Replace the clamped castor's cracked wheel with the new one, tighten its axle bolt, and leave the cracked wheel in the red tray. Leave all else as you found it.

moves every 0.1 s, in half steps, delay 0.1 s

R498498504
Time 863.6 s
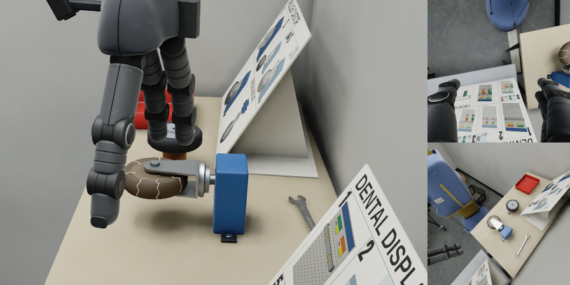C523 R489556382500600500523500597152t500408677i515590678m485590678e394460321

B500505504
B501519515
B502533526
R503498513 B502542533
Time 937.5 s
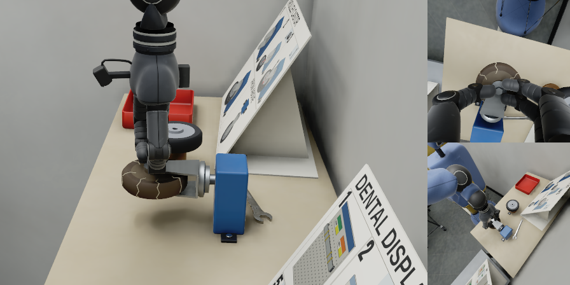C523 R485594459500600501482499598008t500483659i515514660m485514661e442486360

Ri500495500m500495500
Rt500502499i500500499m500499499
Rt500504498i500500498m500499498
hold
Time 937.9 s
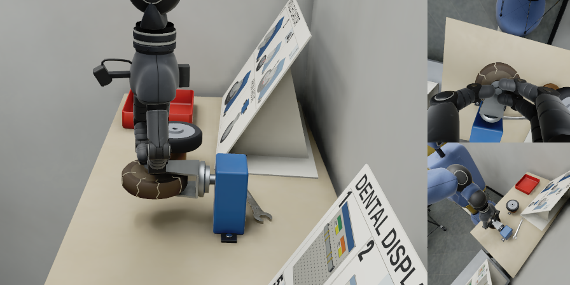C523 R485594459500600501481499598003t500483658i515509659m485508660e442486360

Rt500503499i500499500
hold
R497498502500496500500t500503499m500499500
R497498502500488500500i500499500
R497498502499476498500t500503499
R498498504499460498500t500503499e497494502
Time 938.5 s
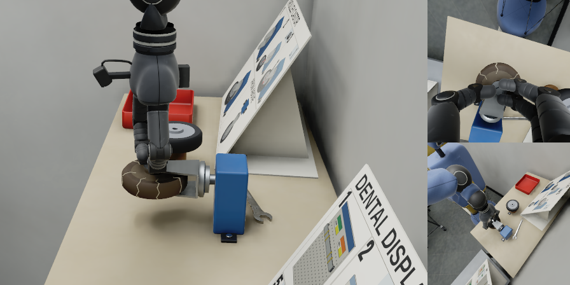C523 R485594459500600501478499597001t500484658i515508659m485507659e442486360

R498496504500442500500
R498496504500422500500t500504499i500498500m500498500e493492500
R497498502499408498500
R497498502499404498500e492490503
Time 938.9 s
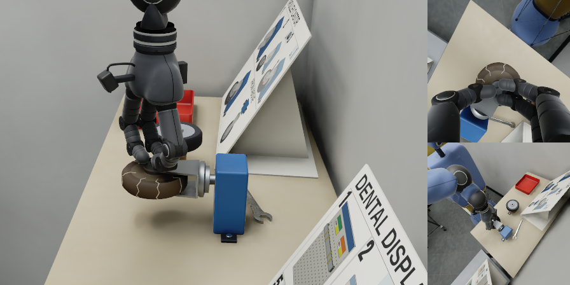C523 R485594459500600501440499580000t500484658i515508659m485507659e441484360

R498498504500404500500
R496498505502404499500e491490502
R495498504500402497500
R494498502499404498500
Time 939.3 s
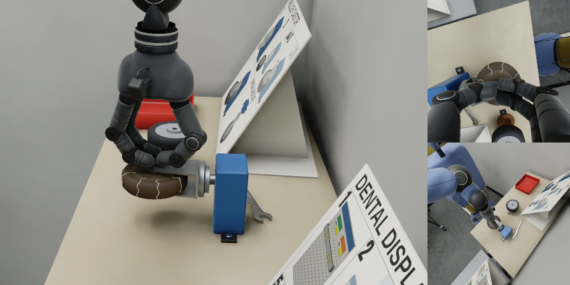C523 R485594459500600501402499521000t500485658i515506659m485506659e439481362

R495500504499404498500e494490505
R495500504500404500500
R494498502500404500500e491488505
R494498502499404498500
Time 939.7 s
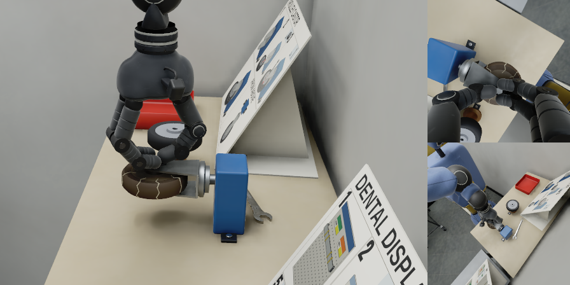C523 R485594459500600501412500453000t500485658i515506659m485505659e437479363

R494498502500404497500e491488505
R496500501502404499500
R496500501500404500500e491490505
R496500501499404498500
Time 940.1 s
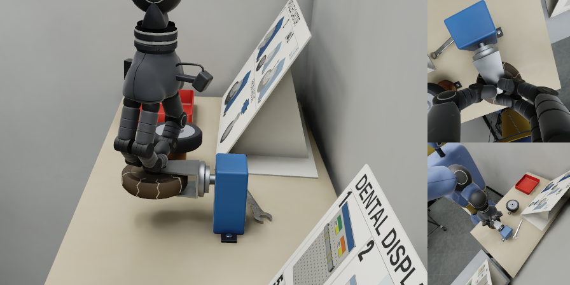C523 R485594460500600501464501407000t500485658i515506659m485505659e435475365

R496500501500402497500e489488506
R497500500502406499500t500504498i500498499m500499499
R497498500500436500500
R497500500500474500500
